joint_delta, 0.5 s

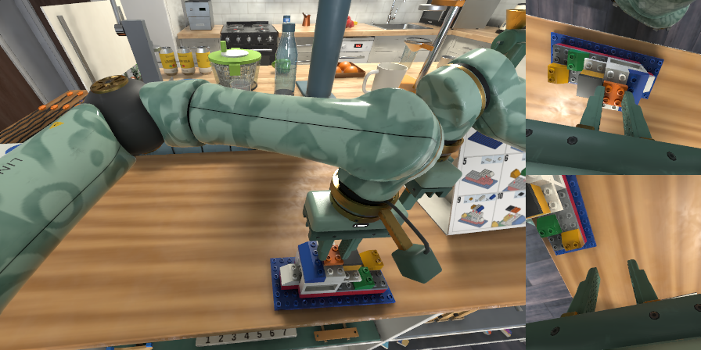R joints 104 41 -76 106 -133 129 96, 512 -179 130, -1 1 -100, 97 23 0, 39. L joints 112 1 -86 102 135 -113 -28, 397 -68 122, 0 0 -100, -23 97 0, 24. Torso joints 196. Base. Head 10 42. Camera 214 14 435, 73 13 -67, 17 -98 0

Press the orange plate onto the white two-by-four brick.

L495496500495494500499476 B500500500
